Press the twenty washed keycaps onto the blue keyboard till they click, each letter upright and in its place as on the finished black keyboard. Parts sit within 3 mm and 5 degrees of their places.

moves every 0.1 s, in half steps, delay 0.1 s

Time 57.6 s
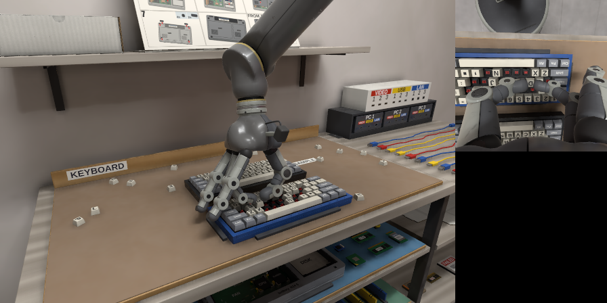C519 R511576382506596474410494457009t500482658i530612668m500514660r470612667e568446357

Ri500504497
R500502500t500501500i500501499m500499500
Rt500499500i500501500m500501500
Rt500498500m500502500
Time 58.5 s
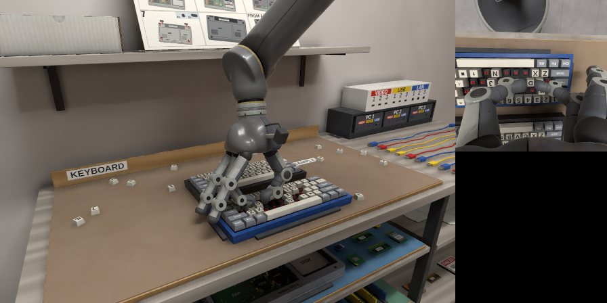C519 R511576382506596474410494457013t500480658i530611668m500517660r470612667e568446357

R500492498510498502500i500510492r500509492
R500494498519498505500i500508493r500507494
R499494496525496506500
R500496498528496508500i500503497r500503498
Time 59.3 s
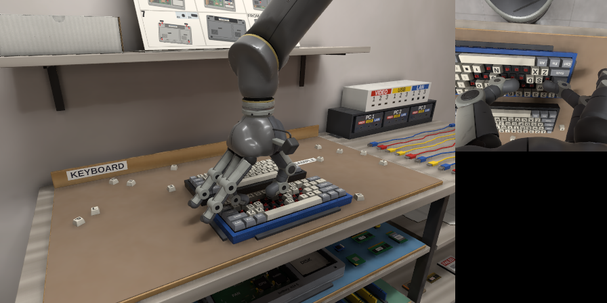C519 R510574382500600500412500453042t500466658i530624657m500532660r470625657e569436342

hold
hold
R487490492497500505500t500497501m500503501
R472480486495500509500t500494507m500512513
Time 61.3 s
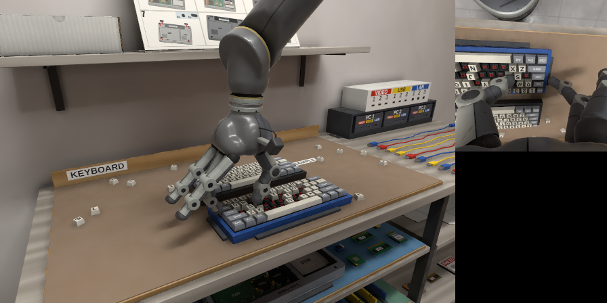C519 R501572377492600497412492453067t500455672i530624657m500546677r470624657e568437343

R498530498t500493505
R498502498t500492505
R498474498t500499498m500496494
R502470500t500508489m500488483
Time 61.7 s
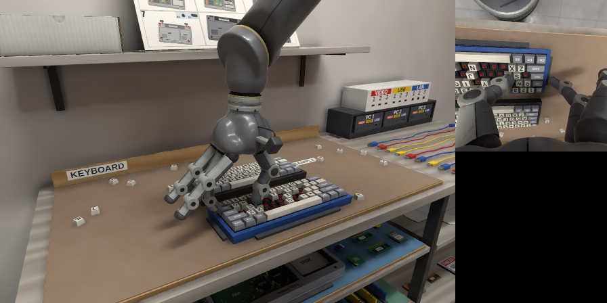C519 R500570376491600495412490453071t500451676i530624657m500545677r470624657e571436342

R505480503t500513483m500489485
R510494513498502502500t500512486m500490490
R520498527500504500500t500508492m500490497
R545500552502512500500m500488500
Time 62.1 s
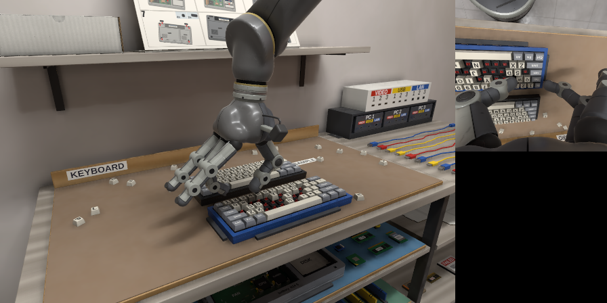C519 R501567378488599494412487454046t500464661i530624657m500532661r470624657e573435341

R564504575504520497500t500502500m500490500
R579508589505526493500t500504501m500495500
R584510594505532493500t500505501m500497499
R584510596507534493500t500506501m500498500
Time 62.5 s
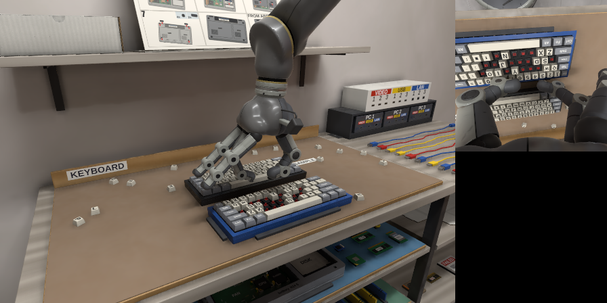C519 R514567393490599498406490466028t500469657i530624657m500521660r470624657e577436343

R586510598509532493500t500505500m500499500
R584512596509532495500t500505500
R584512596511534494500t500505500e516518528
R584510598511534494500t500500499i500499501m500497499
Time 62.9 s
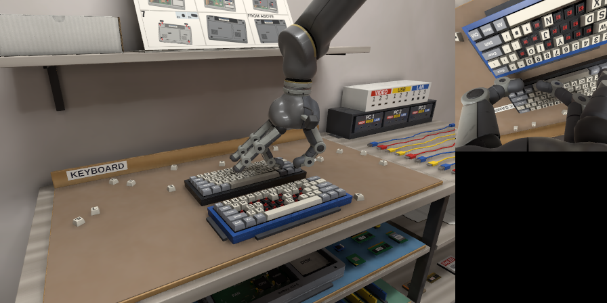C519 R536570418495600506400496494020t500476658i530624657m500519660r470624657e581440350

R584510598512534496500t500500499i500495504r500497503
R584512596512534498500t500500499i500500501m500499500r500500499
R584512596512534498500t500502500i500502499m500502500r500501499
R584512598514532498500m500502501
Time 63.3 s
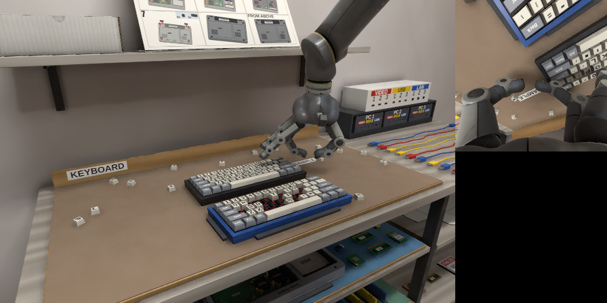C519 R555573440500599514402497521017t500477657i530623658m500517659r470623659e584446358

R582512599514532498500
R582512597512532498500
R579514593512530500500
R570512582512524500500
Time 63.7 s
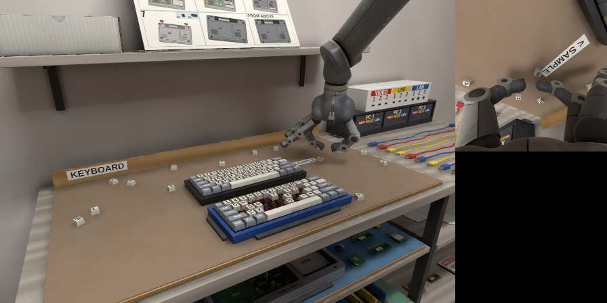C519 R574576462505598521410496544017t500478657i530624658m500519660r470625657e587456368

R557508568510516500500
R538506547506508499500
R523506529504504499500
R508502513
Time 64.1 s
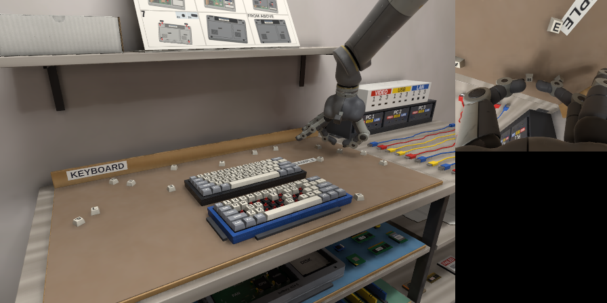C519 R585578475508597525416493554017t500478657i530624658m500519660r470625657e589462373

hold
hold
hold
R498508500
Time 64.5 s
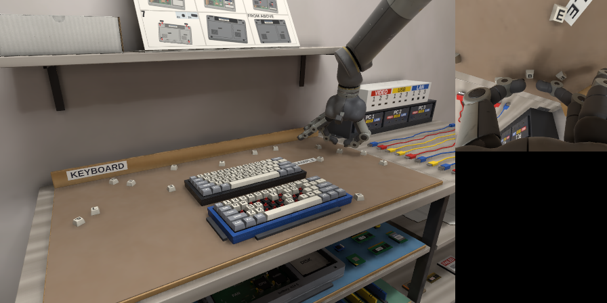C519 R586578476508596526416492554017t500478657i530624658m500519660r470625657e589462373

R498516500
R498520500
R500518500t500504501m500496500
R500512500t500505501m500495500
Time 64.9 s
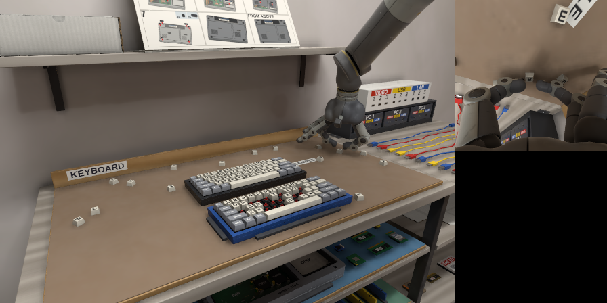C519 R586581476508596526416492554017t500478657i530624658m500519660r470625657e589464374

R500506500t500505500m500495500
Rt500504500m500495500
Rt500501500m500498500
Rt500500499i500499500m500497498r500498502
R498500498i500497503r500495504
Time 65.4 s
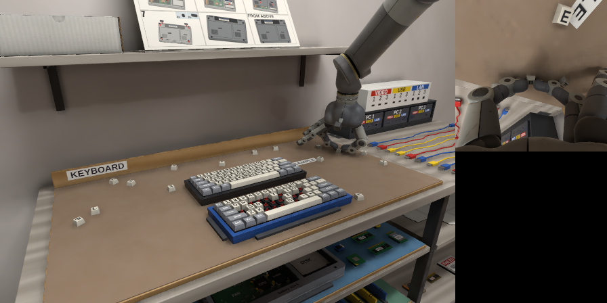C519 R586582476508596526416492554009t500483659i530624658m500514661r470625657e589465375

R492496487500504500500t500502498i500496503m500495497r500494505
R482490473500510502500i500498502m500496498r500494505e494478485
R463484447497526505500i500497502r500493505
R447480421493544507500i500496503
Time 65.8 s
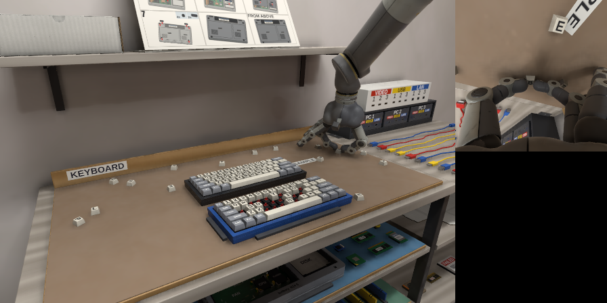C519 R584581473508596526418492557009t500482658i530619662m500514660r470619662e588462373

R433476405493556507500r500495503
R429476398493566505500i500496503r500497502
R429478398493572505500
R427482396493574505500
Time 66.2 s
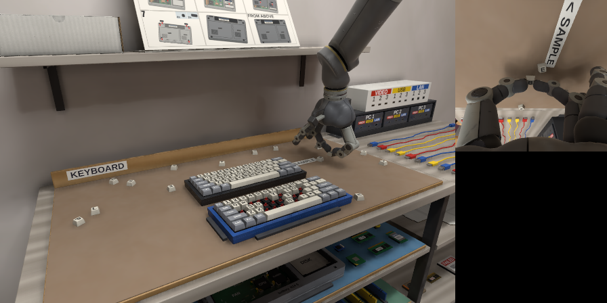C519 R568576451512598516455491589009t500482658i530614666m500514660r470612667e573448360

R427482396492574501500
R429482396492574499500e450474455
R427484396493576497500e457478456
R429486398495576495500
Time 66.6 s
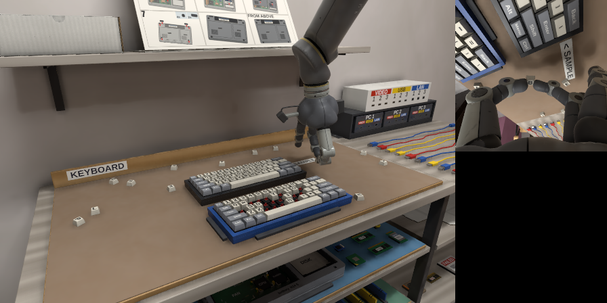C519 R555573430516599505504494600009t500482658i530613667m500514660r470611667e564443351

R427488396497574492500
R427492394496572490500
R427494396498570490500
R427500398498568488500
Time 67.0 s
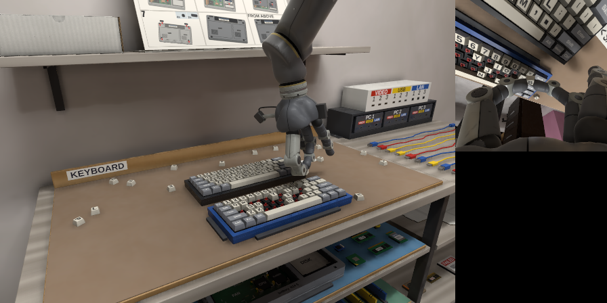C519 R539570406520598494557493582009t500482658i530613667m500514660r470611667e554439341

R437506411498556488500
R450514429498538490500
R469518454499520496500
R484518478
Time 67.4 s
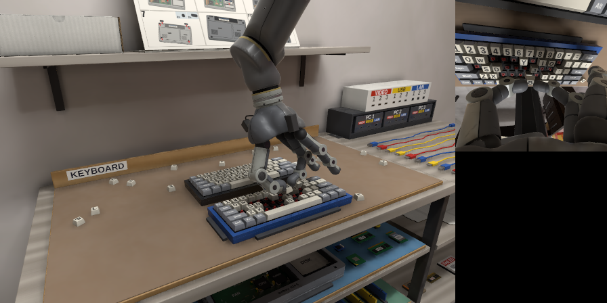C519 R525572385524596484586487549009t500482658i530613667m500514660r470611667e546439334

R495512493498502500500
R498504498
hold
hold
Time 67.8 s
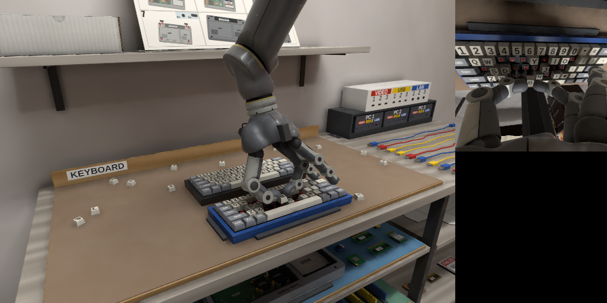C519 R524574383524596483587487548009t500482658i530613667m500514660r470611667e545439335

R502506502500498500500
R502514502500496500500
R502514502
R500510502
